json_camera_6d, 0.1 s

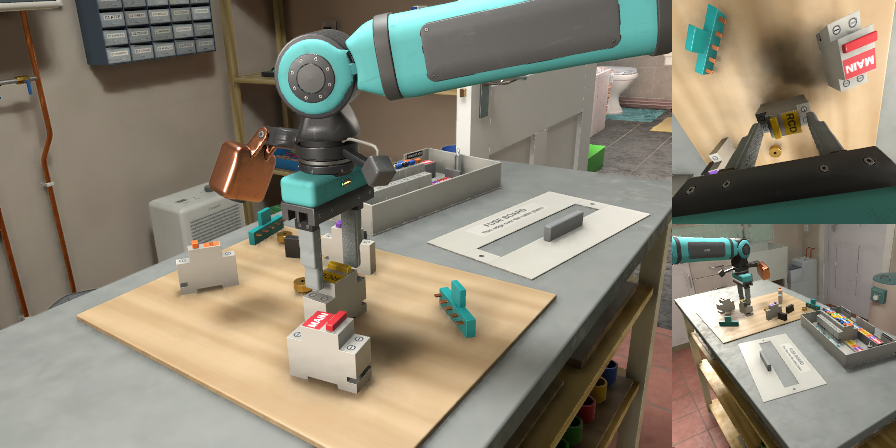R -3 51 710, 5 94 35, -61 31 -73, 61. Base. Camera 377, -6 -93 -35
{"arm": {"position": [-0.003, 0.051, 0.710], "rotation": [0.792, 0.173, -0.585, -0.608, 0.307, -0.732], "gripper": 0.061}, "base": [0.000, 0.000, 0.000]}

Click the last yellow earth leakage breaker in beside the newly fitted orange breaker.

{"arm": {"position": [-0.002, 0.061, 0.713], "rotation": [0.792, 0.173, -0.586, -0.609, 0.306, -0.732], "gripper": 0.061}, "base": [0.000, 0.000, 0.000]}
